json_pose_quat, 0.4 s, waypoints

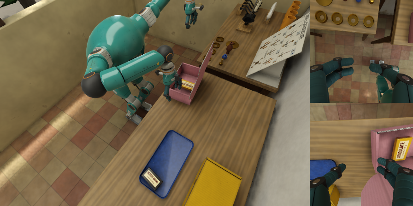R 516 -170 135, 22 0 -98, 2 100 0, 74, tips 0 -46 145, 12 46 146, -12 45 147. L 366 358 173, 17 0 -99, 1 -100 0, 32, tips 0 25 130, 12 -24 130, -12 -24 130. Base. Camera 715 -604 785, -32 43 -84, 85 52 -6
{"right": {"position": [0.516, -0.170, 0.135], "rotation": [0.111, 0.008, 0.994, 0.001], "gripper": 0.074, "thumb": [0.000, -0.046, 0.145], "index": [0.012, 0.046, 0.146], "middle": [-0.012, 0.045, 0.147]}, "left": {"position": [0.366, 0.358, 0.173], "rotation": [0.000, 0.996, 0.004, 0.084], "gripper": 0.032, "thumb": [0.000, 0.025, 0.130], "index": [0.012, -0.024, 0.130], "middle": [-0.012, -0.024, 0.130]}, "base": [0.000, 0.000, 0.000]}

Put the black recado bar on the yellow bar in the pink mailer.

{"right": {"position": [0.534, -0.321, 0.135], "rotation": [0.110, 0.044, 0.993, -0.004], "thumb": [0.000, -0.046, 0.146], "index": [0.012, 0.045, 0.146]}, "left": {"position": [0.366, 0.357, 0.173], "rotation": [-0.001, 0.996, 0.004, 0.084]}}
